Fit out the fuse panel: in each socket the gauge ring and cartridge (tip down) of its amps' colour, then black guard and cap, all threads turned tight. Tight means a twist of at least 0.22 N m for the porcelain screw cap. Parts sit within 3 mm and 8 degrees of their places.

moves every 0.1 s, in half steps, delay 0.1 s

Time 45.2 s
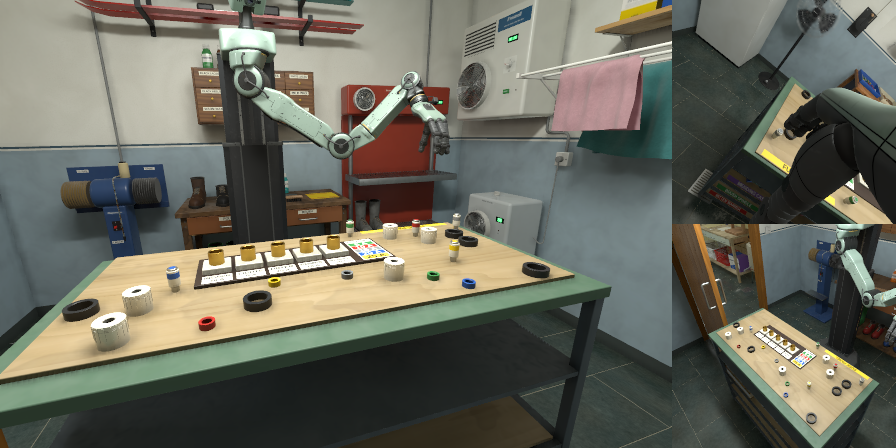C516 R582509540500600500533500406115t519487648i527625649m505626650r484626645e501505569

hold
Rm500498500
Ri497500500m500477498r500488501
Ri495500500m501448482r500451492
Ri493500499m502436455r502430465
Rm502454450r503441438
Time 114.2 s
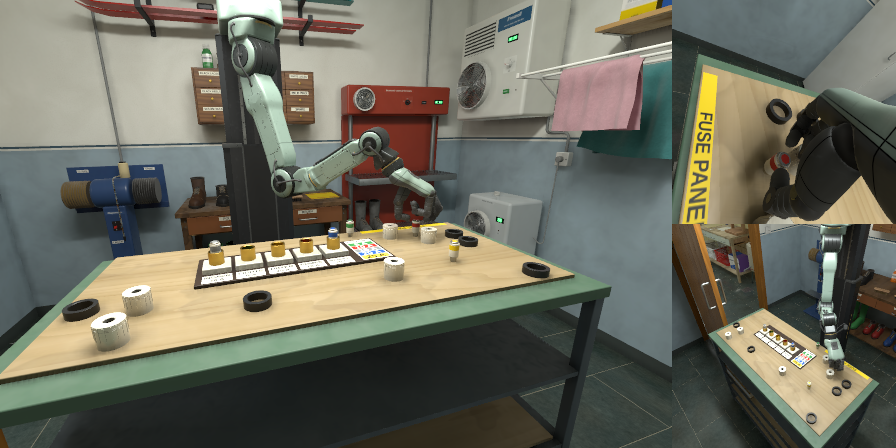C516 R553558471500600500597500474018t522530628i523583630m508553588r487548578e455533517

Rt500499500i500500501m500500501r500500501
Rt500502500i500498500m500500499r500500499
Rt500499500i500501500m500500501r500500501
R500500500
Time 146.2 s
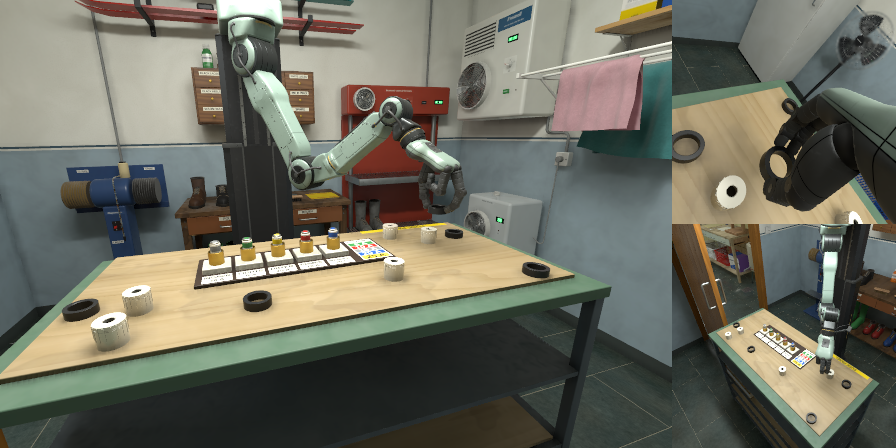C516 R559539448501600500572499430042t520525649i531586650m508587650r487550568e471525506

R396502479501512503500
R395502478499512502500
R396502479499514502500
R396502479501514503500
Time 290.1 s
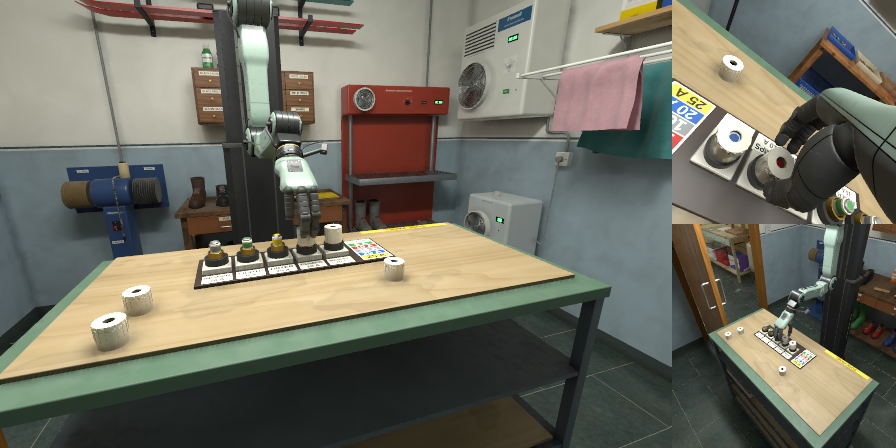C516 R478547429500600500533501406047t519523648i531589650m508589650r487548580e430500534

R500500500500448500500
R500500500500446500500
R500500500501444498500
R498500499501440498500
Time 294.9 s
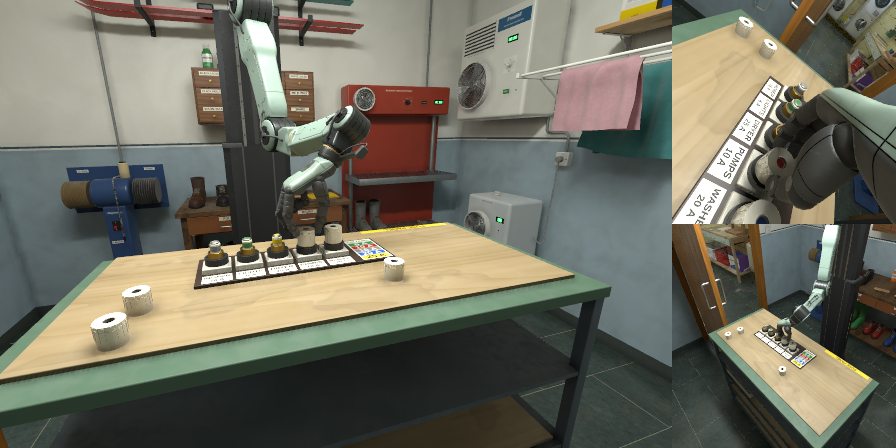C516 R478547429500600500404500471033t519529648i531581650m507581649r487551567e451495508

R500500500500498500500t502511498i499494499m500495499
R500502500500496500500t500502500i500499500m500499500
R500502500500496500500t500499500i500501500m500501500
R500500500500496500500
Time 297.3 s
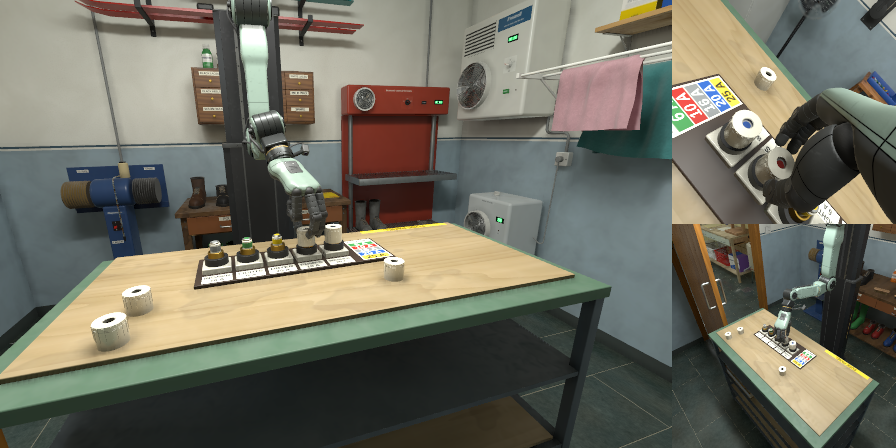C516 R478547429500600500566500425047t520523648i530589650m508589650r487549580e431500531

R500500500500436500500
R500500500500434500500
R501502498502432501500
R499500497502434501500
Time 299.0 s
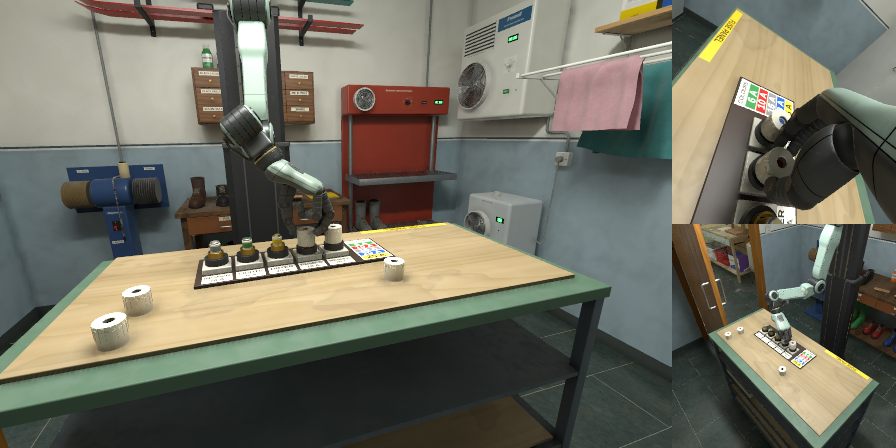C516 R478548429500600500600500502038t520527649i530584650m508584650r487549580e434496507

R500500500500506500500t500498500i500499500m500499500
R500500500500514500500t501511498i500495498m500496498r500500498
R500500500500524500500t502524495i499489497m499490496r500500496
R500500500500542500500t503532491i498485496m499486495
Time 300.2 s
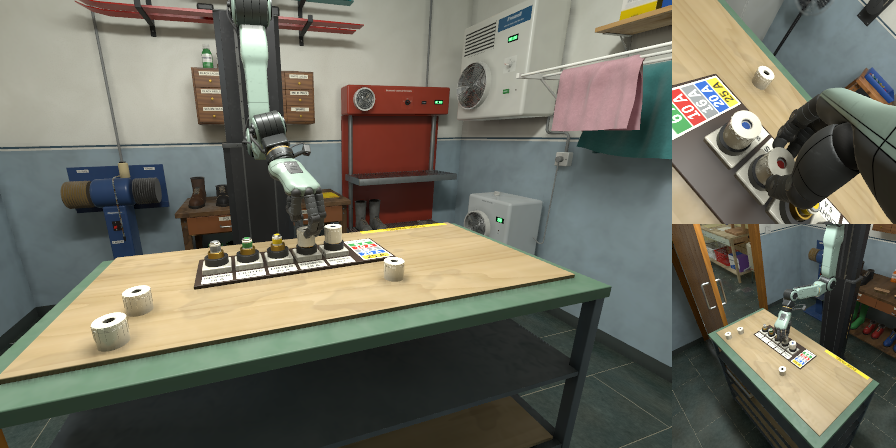C516 R478548429500600500555500416032t519529648i531580650m508581649r487550570e431500532

R500500500500552500500
R500500500500552500500
R500500500499554502500
R500500500499554502500
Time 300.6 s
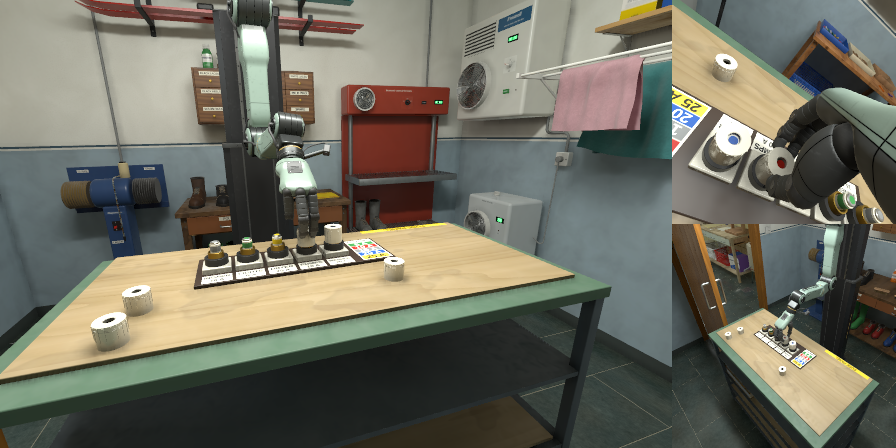C516 R478548429500600500517500401032t519529648i531580650m508582650r487551568e430500534

R500500500500556500500
R500500500500560500500
R500500500500562500500
R500500500502554501500
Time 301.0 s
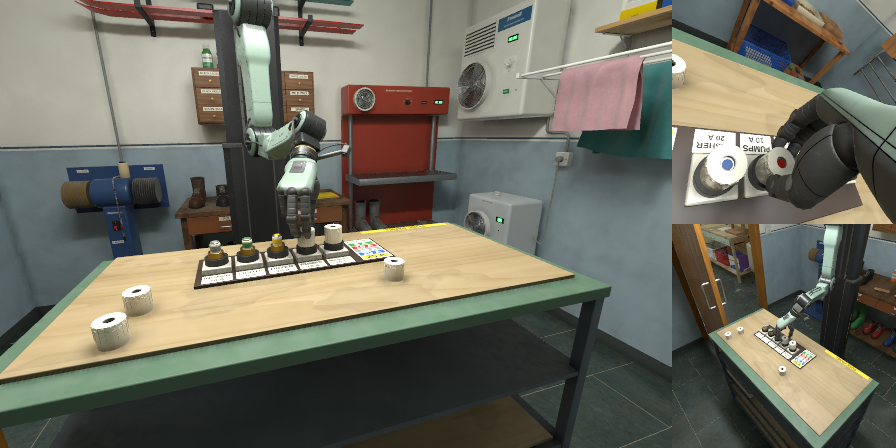C516 R478548429500600499473499404032t518530648i532580650m508582650r487551568e432500531

R500500500502542501500
R500498500500536500500
R498498499500536500500t507530490r500501500
R498500499502536501500
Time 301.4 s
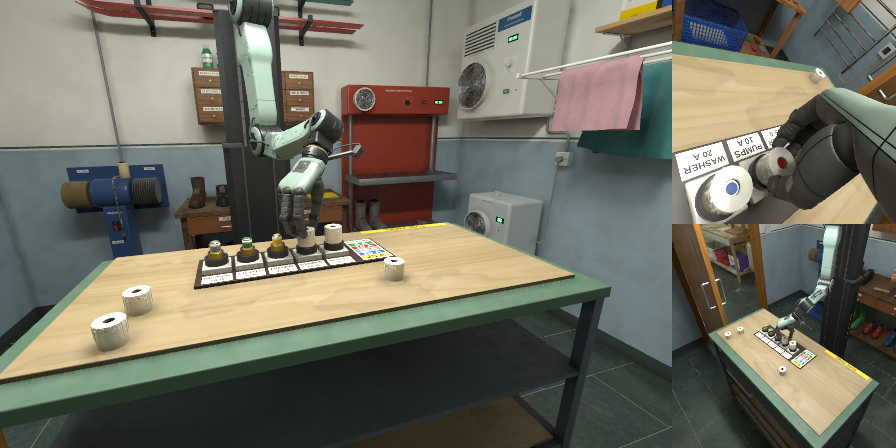C516 R478548429500600499443499418032t516530648i532580650m508582650r487551568e437499524

R500500500503534499500
R499498502503524499500
R497498501t511530491m499484494
R497498501500502500500
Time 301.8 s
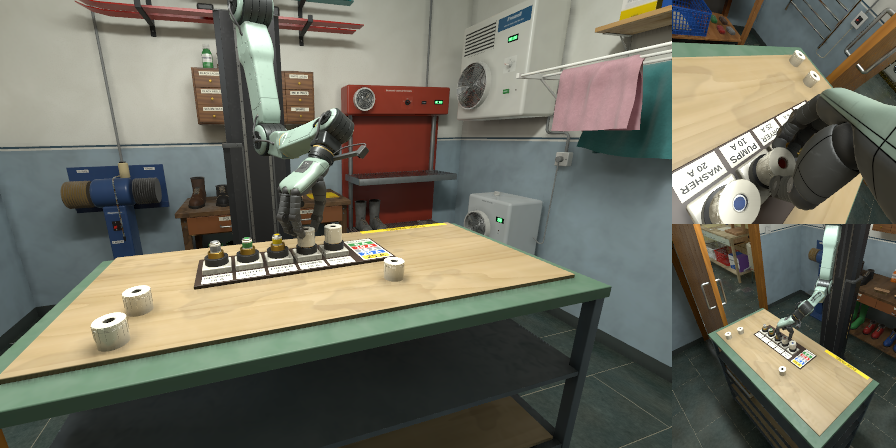C516 R478548428500600500428500431031t514530648i532579650m509582650r487552568e442498519

hold
R499498502500504500500t513531491i496485495
R497500501502514501500
R497500501502528501500
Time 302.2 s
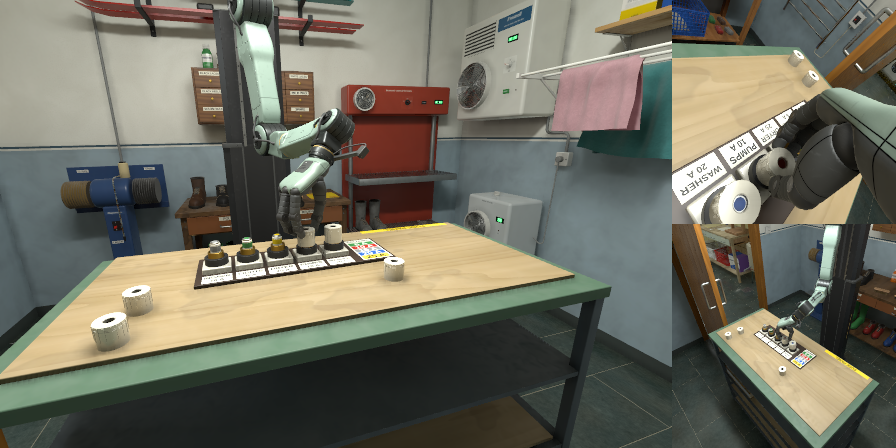C516 R478548428500600499427500432031t515530648i532579650m508582650r487552568e442498519

R499498502500534500500t514531490
R499498502501534498500
R498498503503524499500
Rt515531490
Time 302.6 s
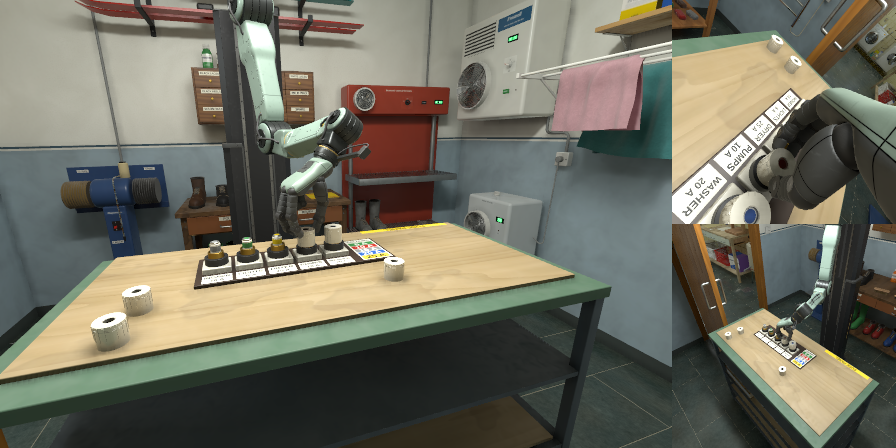C516 R478548428500600500414500449031t515530648i531579650m508582650r487552568e446497514

hold
R498498503500504500500t516532490
hold
R499498502500500500500t517532490
hold
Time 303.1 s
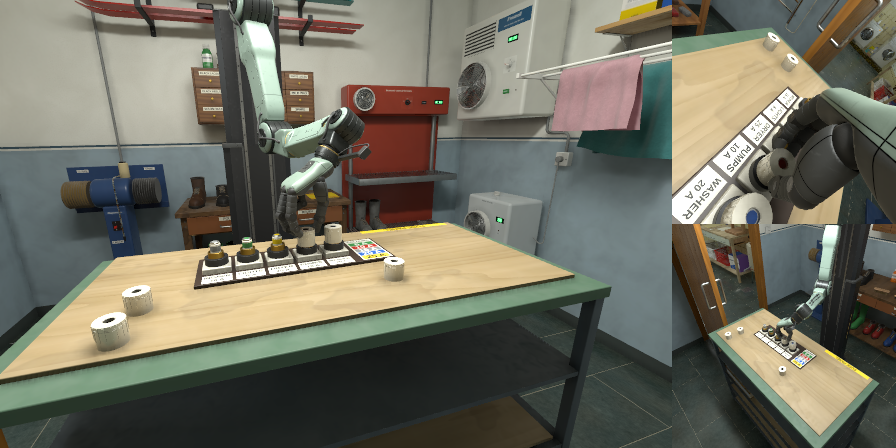C516 R478548428500600500413500450032t515530648i531579650m509582650r487552568e447496513

hold
Rt518532489
R500500500500500500500
hold
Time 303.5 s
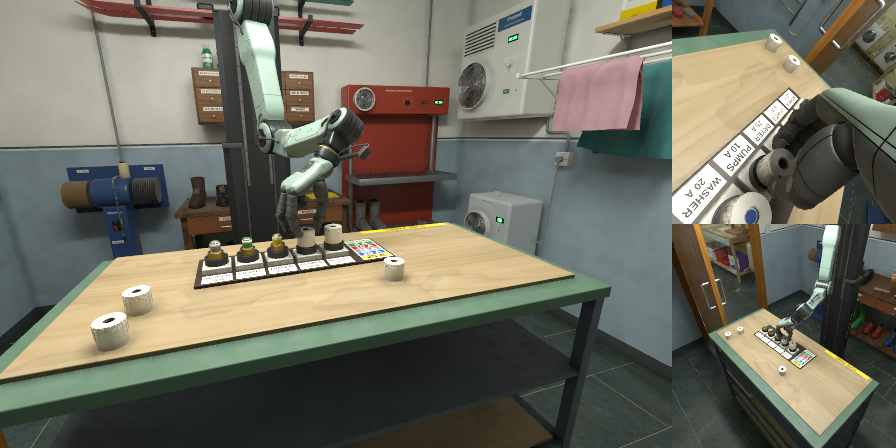C516 R478548428500600500414500449032t517529648i531579650m508582650r487552568e447497513

hold
hold
hold
R499500502500506500500t509517496i498492498m499492497
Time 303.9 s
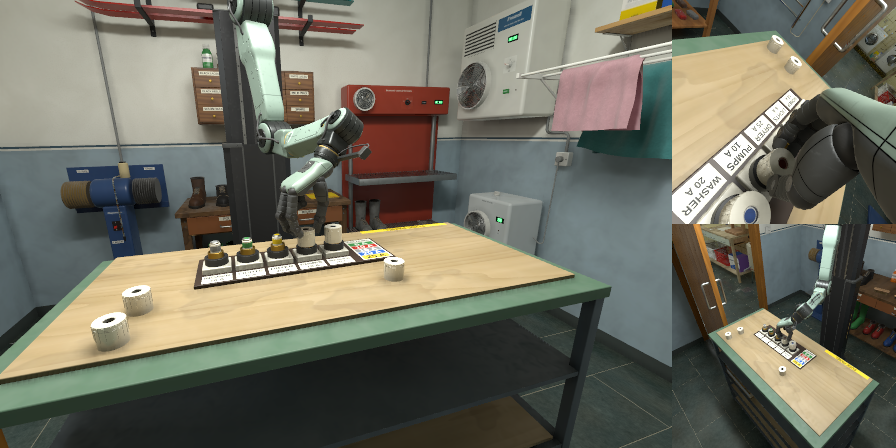C516 R478548428500600500415500448032t517530648i531579650m508582650r487552568e447497514

R498500503501508498500t501500500i500500501m500499500
R498500503501510498500t500499500i500501500m500501500
hold
Rt501500500i499501499
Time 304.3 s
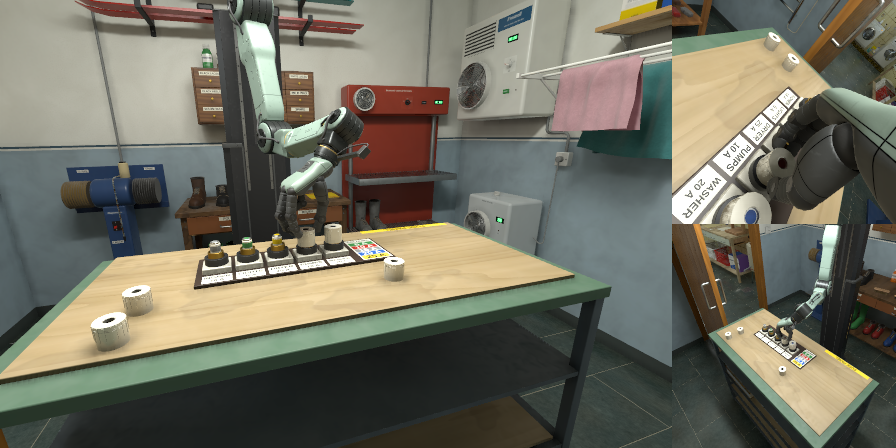C516 R478548428501600500413500451036t516527648i532581650m508584650r487552568e447497513

R499500502502500501500t501499500m500501500
R499500502500498500500t502496500i499504500m500505500r500500501
R500496500500496500500t503492500i499509500m500508500r500498505
R500484500t502491500i499514500m500510500r500497508
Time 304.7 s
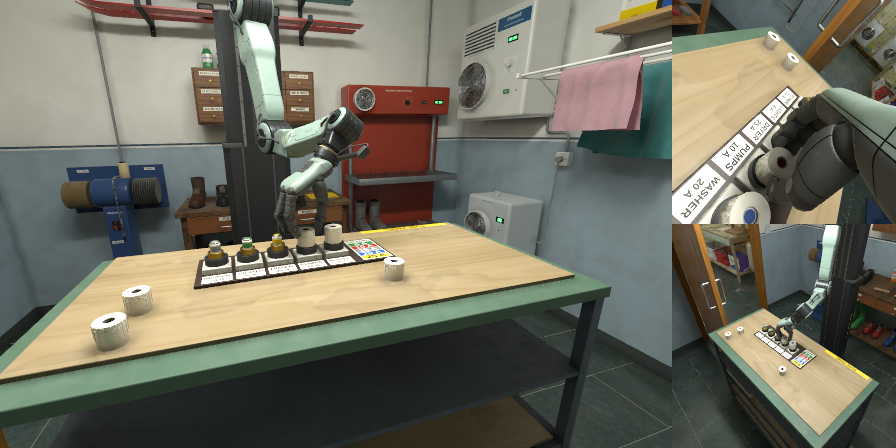C516 R478548429500600500413500450042t518525648i531584650m508587650r487552568e447497513

R504468498t501495500i500508500m500506500r500497508
R514458492500498500500m500502500r500499506
R527456486500492500500i500499500r500500504
R541472478500484500500
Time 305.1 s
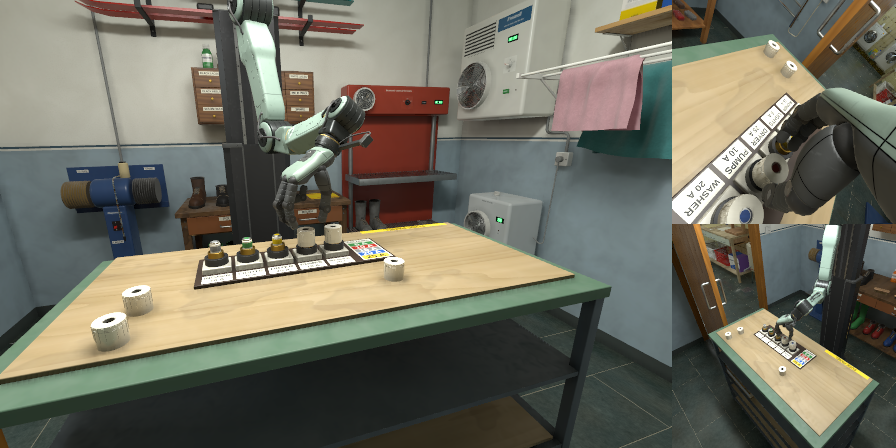C516 R480540427500600500415500448057t519518648i531595650m508594650r487548578e448496512

R551490472500476500500
R554498471500470500500r500500501
R553500473500466500500
R552500475500466500500
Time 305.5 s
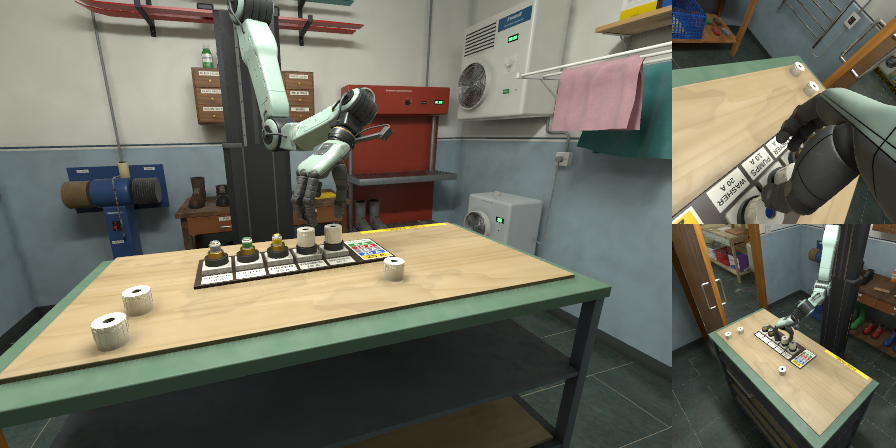C516 R491538422500600500426500432057t519518648i531594650m508594650r487549580e453494508

R553500473498466499500
R551500472498466499500
R551500472499466497500
R551500472499466497500
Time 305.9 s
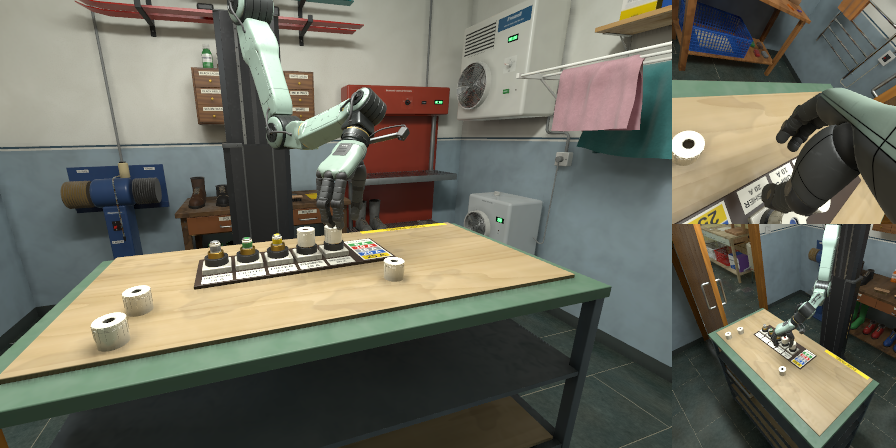C516 R503538415499600500447500415057t519518648i531594650m508594650r487549580e456493505

R550500474498466499500
R550498474498466499500
R550502474501466498500
R552508470501466498500
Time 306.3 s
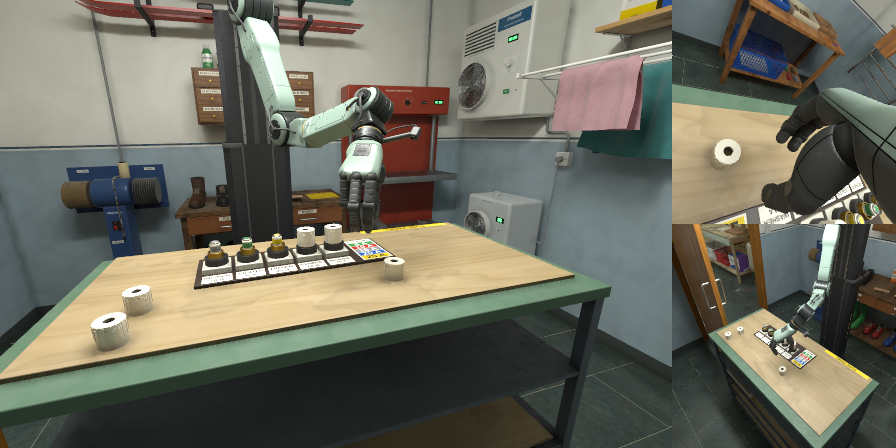C516 R514538410499600500470500404057t519518648i531594650m508594650r487549580e460491502

R551520472498468499500
R544538477498476499500
R533550482499484497500
R518544489499492497500
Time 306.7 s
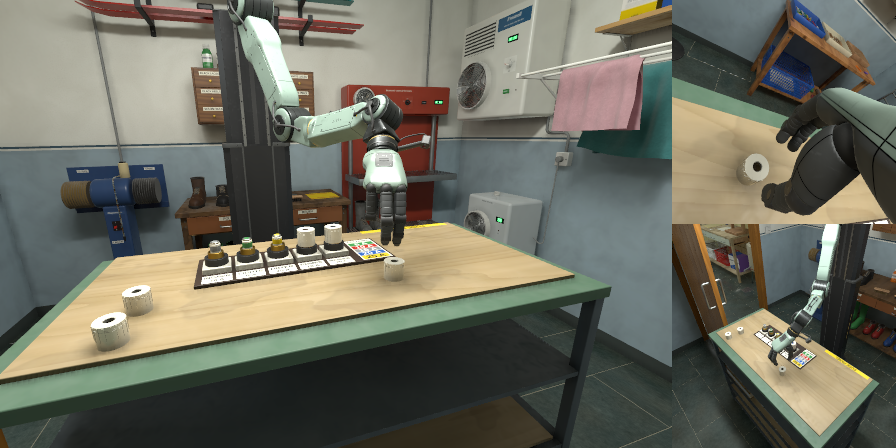C516 R525544404499600501491501400057t519518648i531594650m508594650r487549580e464488497

R504532498
R500516500
hold
hold
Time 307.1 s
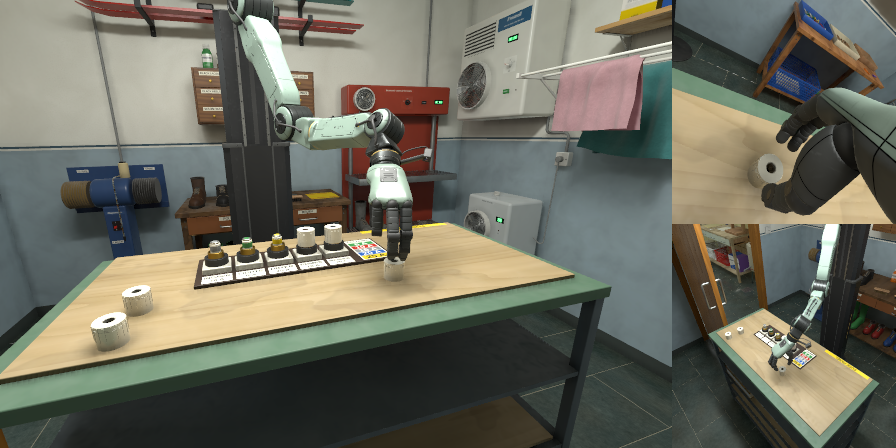C516 R526550403500600500493500400057t519518648i531594650m508594650r487549580e465486496

R500512500t500502500i500498500m500498500
R501522498t500501500i500499500m500499500
R501528498t501508500i500496500m500496499r500500499
R501530498t500501500i500499500m500498500r500499500
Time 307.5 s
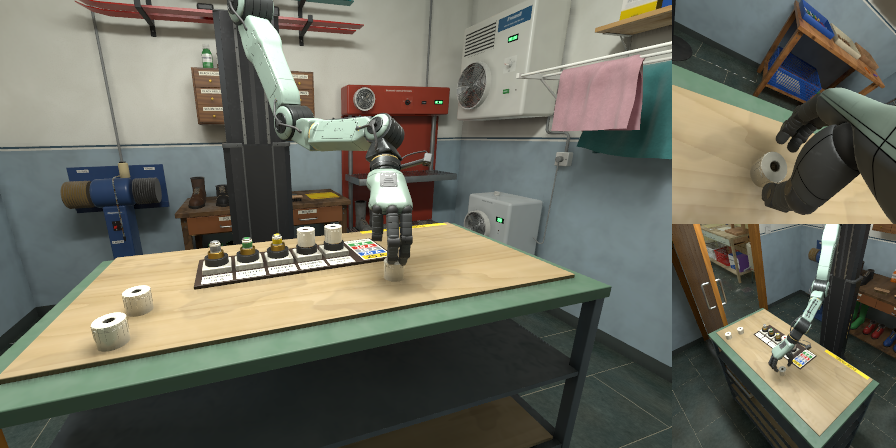C516 R526553403500600500493500400054t519519648i531593650m508593650r487549580e465486496

R500524500t500502500i500499500r500499500
R499514502t500499500i500499500r500500501
hold
hold
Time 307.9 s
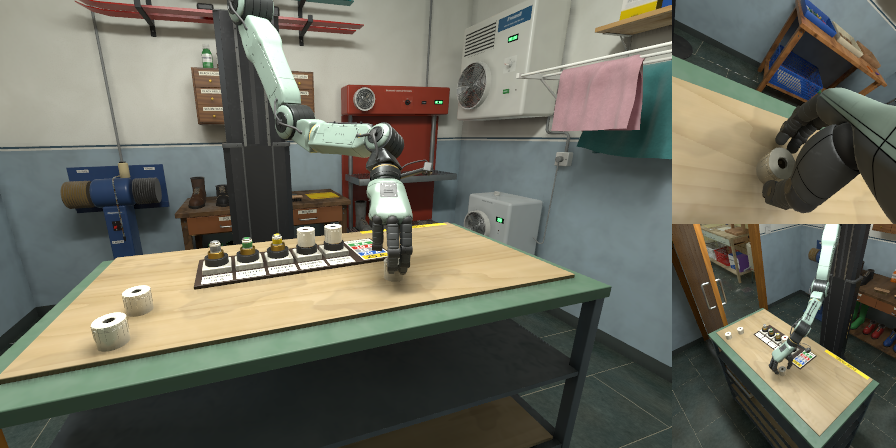C516 R526558403500600500493500400050t520522648i531591650m508591650r487548580e466486495

hold
Rt500503500i500497500m500496500
Rt500504500i500495500m500495500r500500499
Rt500504500i500495500m500495500
Rt500504500i500495500m500495500
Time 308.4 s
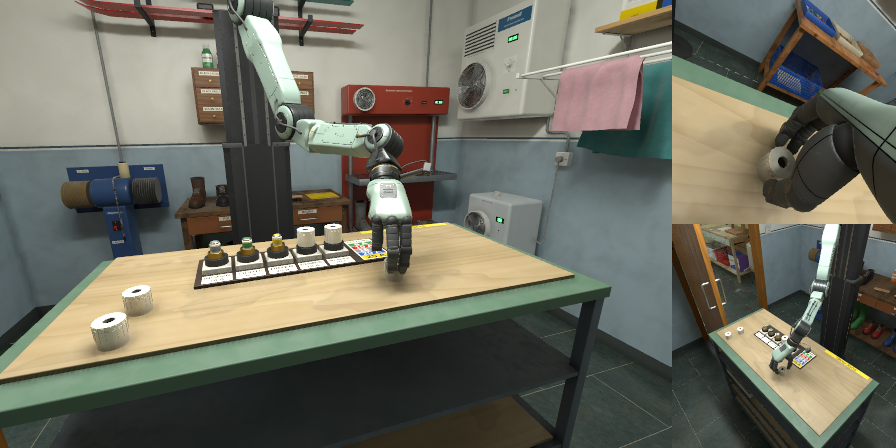C516 R526558403500600500493500400044t520524649i531588650m508588650r487548580e466486495

Rt500503500i500495500m500495500
Rt500503500i500495500m500494500
Rt500499500i500495500m500499500
Rt500503500i500499500m500498499
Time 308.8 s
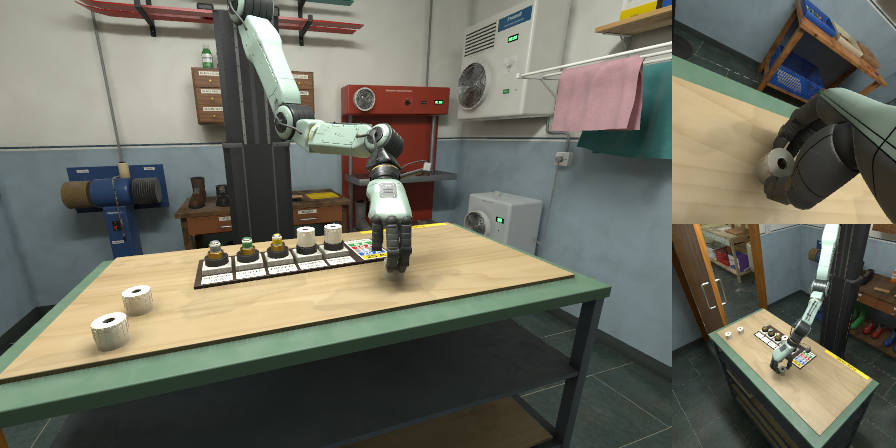C516 R526558403500600500493500400036t520527649i531582650m508583650r487548579e466486495

Rt500511498i500497499m500496498r500500498
Rt501518496i499495498m500493497r500500496
R498492499t501513497m500494498
R498476499t501513498i499493499m499492498r500500496
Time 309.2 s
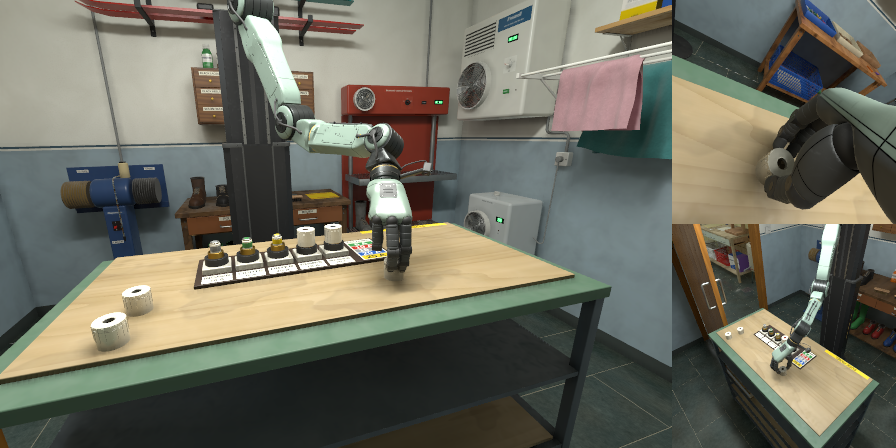C516 R526558403500600500493500400034t520528648i531581650m508582650r487548577e466486495

R495452501500498500500t501512498r500500497
R485428505500494500500r500500497
R468422511500486500500t501514497m500493498r500501497
R451432516500476500500t501516497i499493498m500492498r500501497
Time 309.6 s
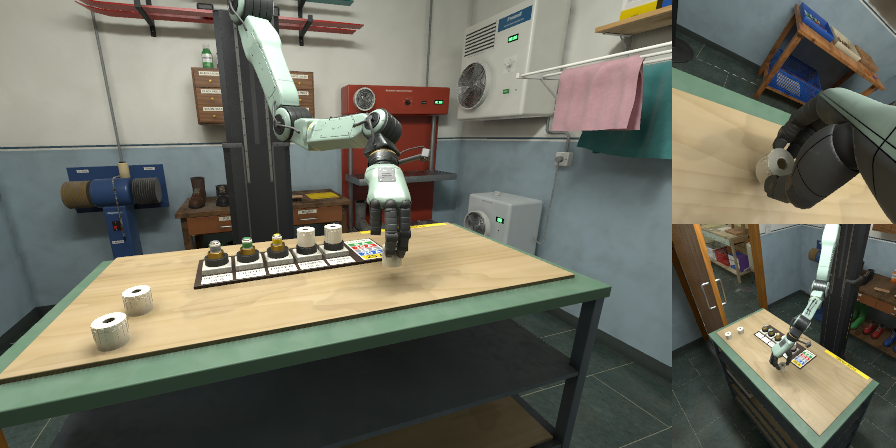C516 R525547403500600500495500400033t520528649i531580650m508581650r487548573e463488497

R438446519502470501500t501519496i499491498m500491497r500501497
R431464522502466501500r500501497
R426480524500464500500
R423492525500466500500r500501498
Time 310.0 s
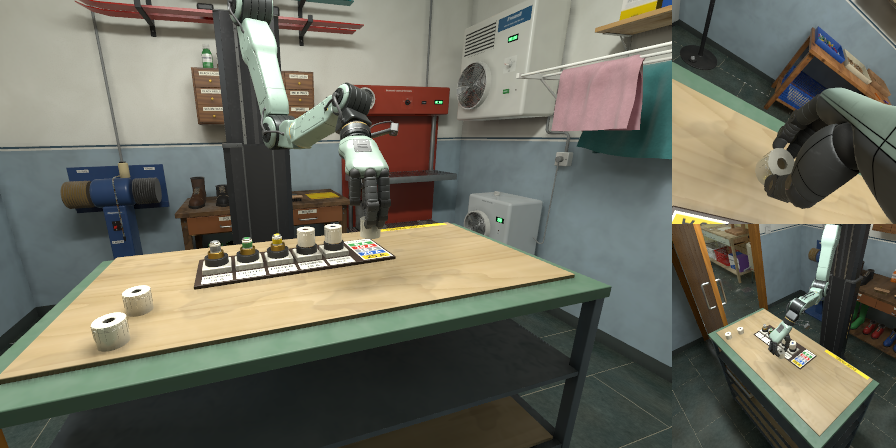C516 R512535407500600500517500401033t520529649i531580650m508581650r487550569e452493504

R420498525502466501500
R420500525502464501500
R423502525500466500500
R423502525500466500500
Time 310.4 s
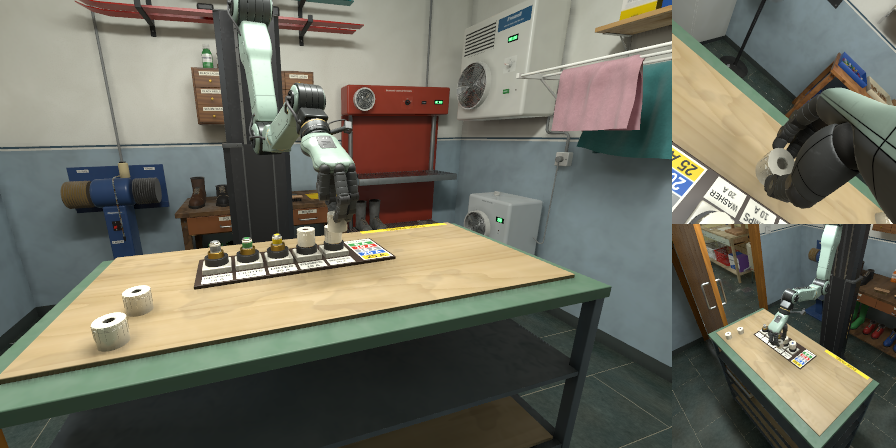C516 R495534413500600500543500410033t520529649i531580650m508581650r487551567e440497513

R420502525502466501500
R418502526502466501500
R416506525502470501500
R418508526502482501500
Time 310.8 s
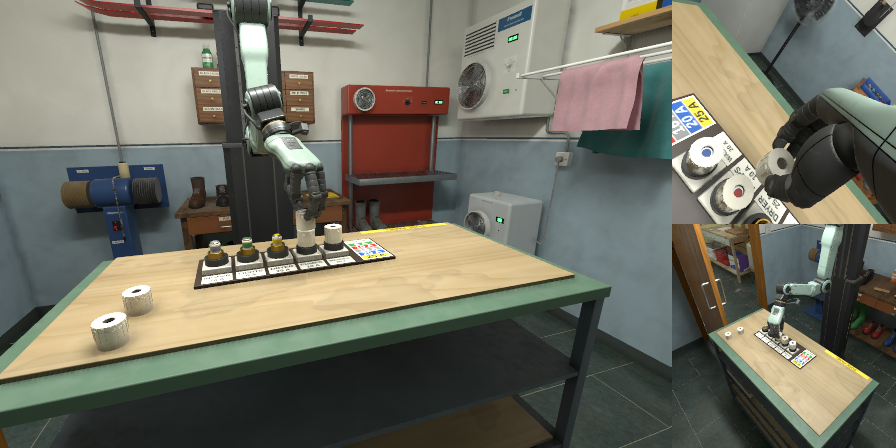C516 R477534419501600500565499424033t520529649i531580650m508581650r487551567e434499520

R431510522502492501500
R455512513501496503500
R477512507
R492506502
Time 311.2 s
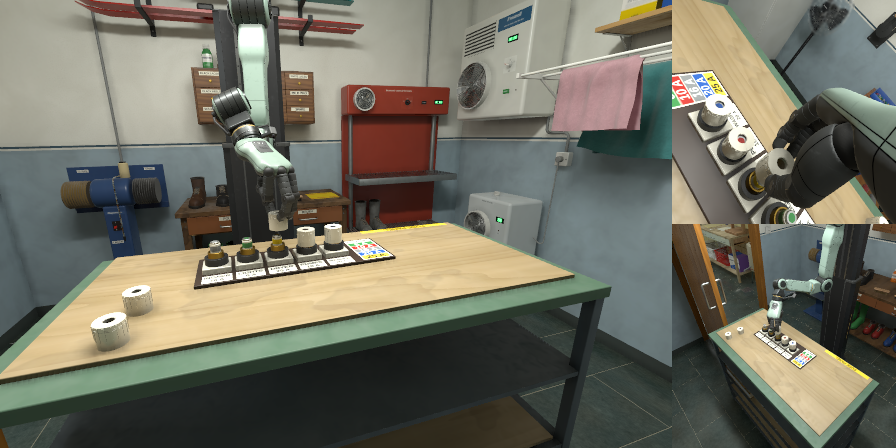C516 R462536423501600500572499431033t520529649i531580650m508581650r487551567e431499524

hold
hold
R500500500
R501506498
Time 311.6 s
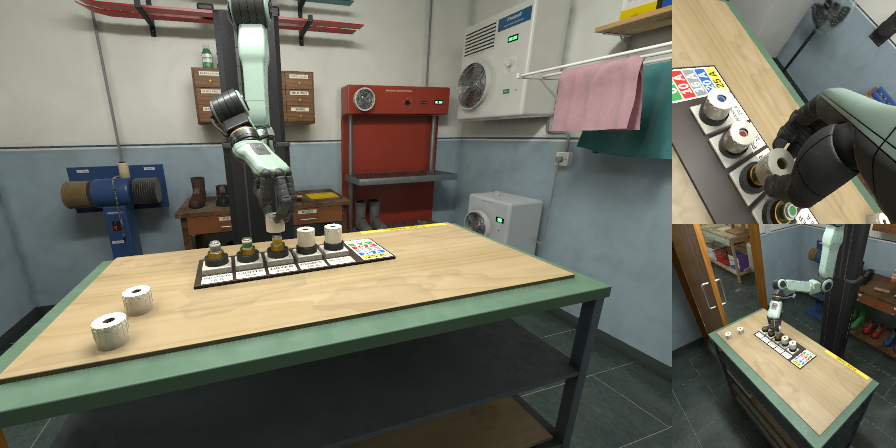C516 R461537424500600500572500431033t520529649i531580650m508581650r487551567e431499525

R504516498
R504526498
R501532498
R500532500
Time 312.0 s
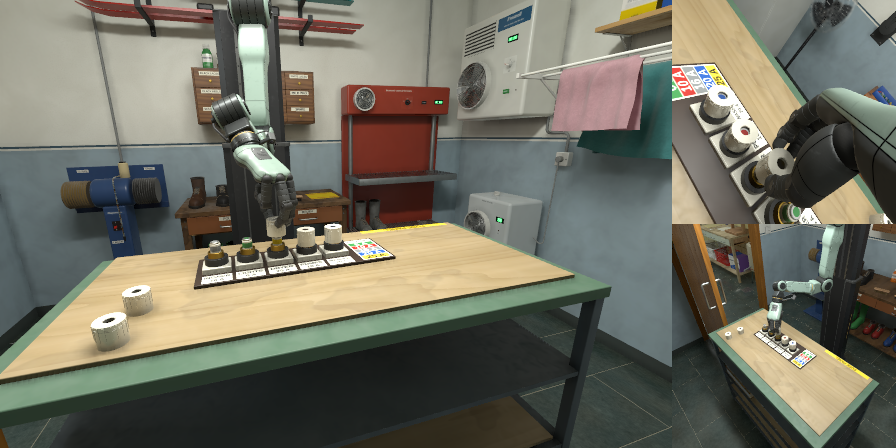C516 R462540423500600500572500431033t520529649i531580650m508581650r487551567e431499525

R500522500
R500512500
hold
hold
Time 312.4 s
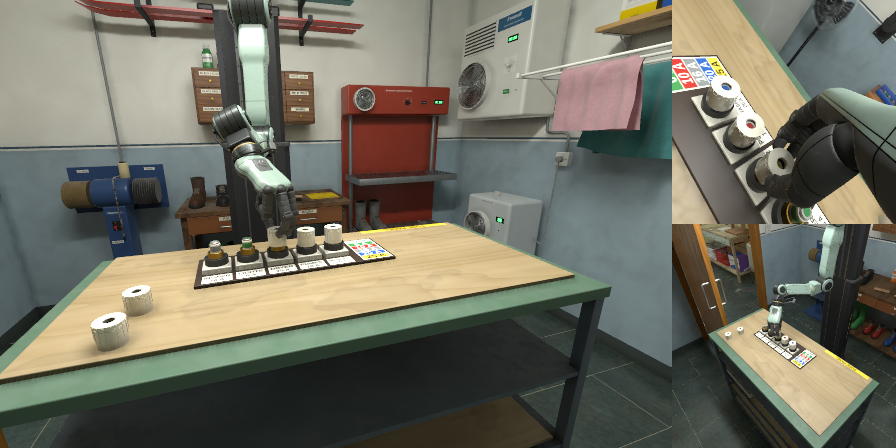C516 R462545423500600500572500431033t520529649i531580650m508581650r487551567e431499526

R500504500500514500500
R500504500500528500500
R500502500500542500500
R500502500500552500500
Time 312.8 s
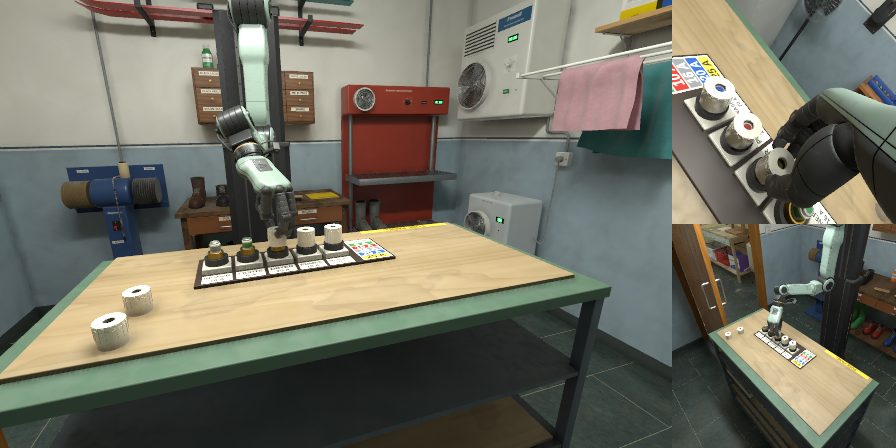C516 R462546423500600500564500424033t520529649i531580650m508581650r487551567e431500528

R500502500500556500500
R500502500500556500500
R500502500500554500500
R500502500499554502500
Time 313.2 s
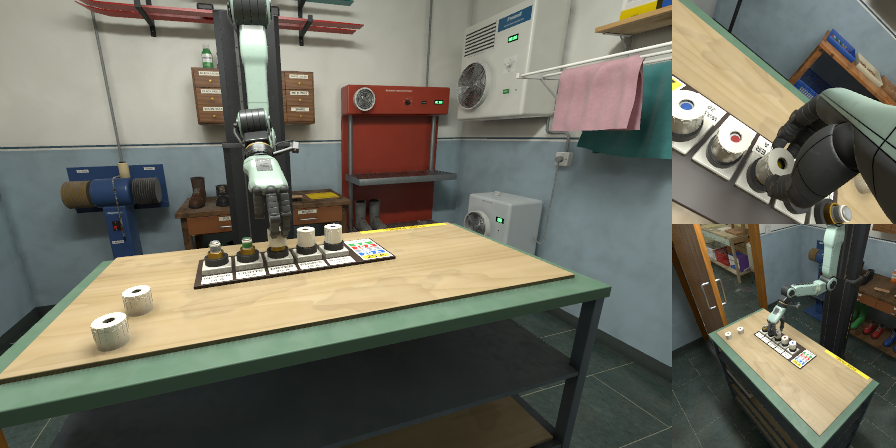C516 R462546423500600500529500404033t520529649i531580650m508581650r487551567e430500534

R500502500499556502500
R500502500500556500500
R500502500500558500500i498491497r500501500
R500502500500562500500
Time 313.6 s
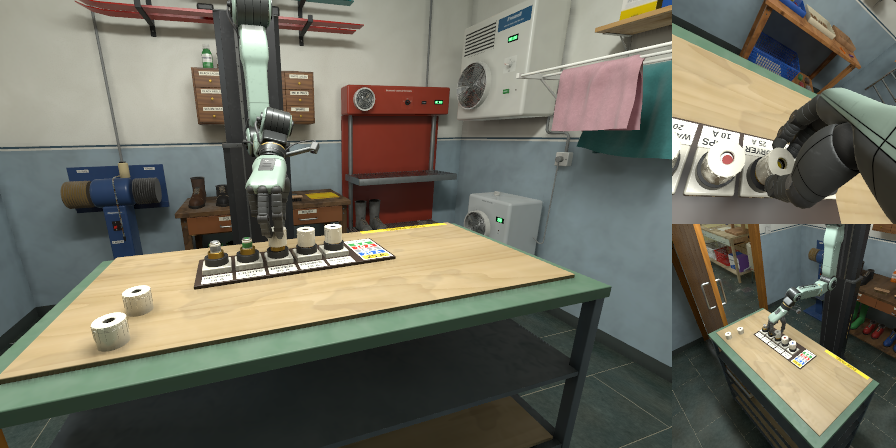C516 R462546423500600500487500401033t519529649i531580650m508581650r487551567e430500533

R500502500502566501500
R500502500502570501500
R500502500502572501500
R500502500502572501500
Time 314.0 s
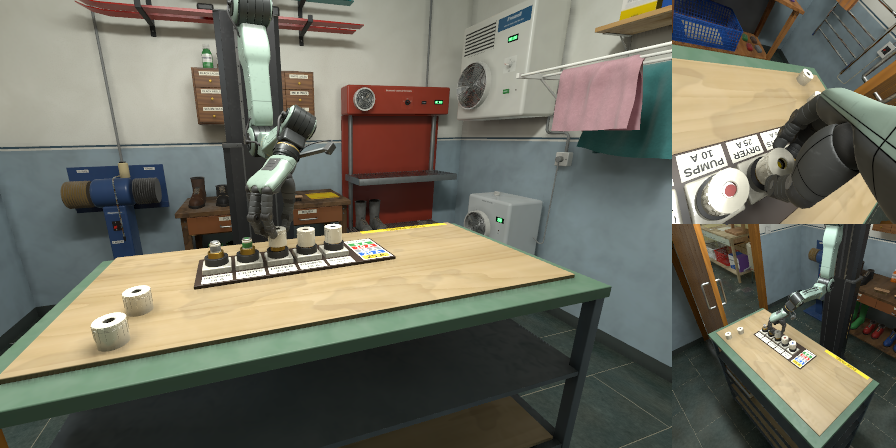C516 R462546423501600500441500419033t519529649i531580650m508581650r487552567e435499525

R501502498502570501500
R501500498502568501500
R500500500502558501500
R501502498502544501500
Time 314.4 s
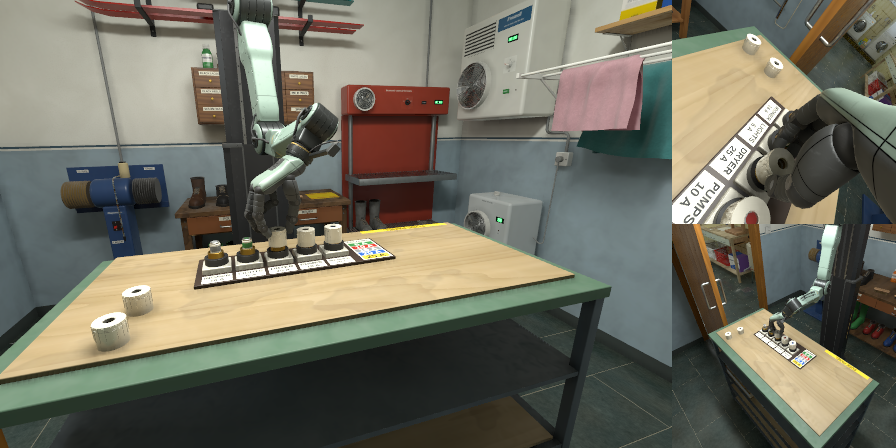C516 R462546423500600500408500462033t519529649i531580650m508581650r487552567e443497512

R503500499500526500500
hold
hold
Rt502514497i499492498m501493498
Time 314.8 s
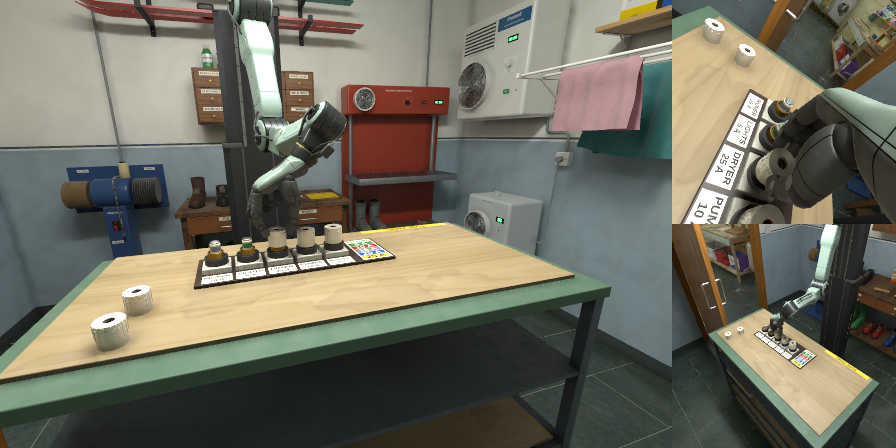C516 R462546423500600499401500483033t519529649i531580650m508582650r487552567e447495506

R500502500501496498500t501505499i499497499m500497499
R500502500501494498500t500499500i500501500m499500500
R500500500500494500500m499500500
R501500498500492500500t499499500m500501500
